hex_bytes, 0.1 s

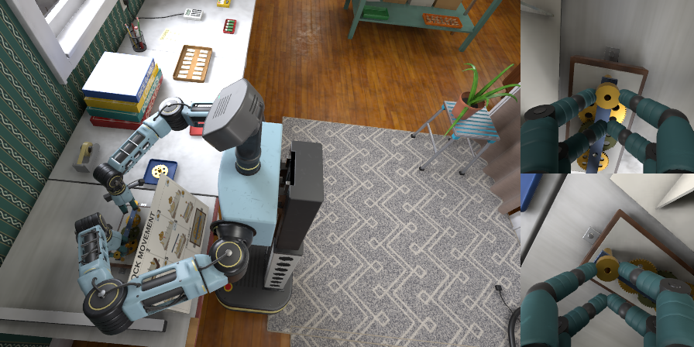R -437 1070 496, 0 100 0, 53 0 -85, 19, tips 18 -17 130, 19 18 131, -19 6 127, -19 -6 127. L -439 1071 321, 1 100 0, -100 1 -9, 19, tips 18 17 130, 19 -17 130, -19 -6 127, -19 6 127. Base. Camera 1166, 6 85 53, 100 -7 0

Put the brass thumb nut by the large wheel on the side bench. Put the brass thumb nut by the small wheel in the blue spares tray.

8068327FC8047F852DF6C80080080080080080080080080080080080080B8317FE81C7FC512F70800800800800800800800800800800800800800800800
